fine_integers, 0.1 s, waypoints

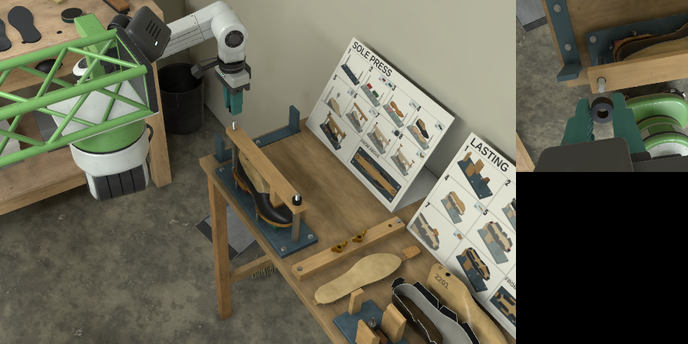R 725 263 235, 0 0 -100, 0 -100 0, 23. Base. Camera 112 -933 1302, 36 62 -70, 87 -50 0
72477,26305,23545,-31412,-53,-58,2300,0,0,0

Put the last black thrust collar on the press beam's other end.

72477,26305,23345,-31407,87,31,1179,18,-2,-4
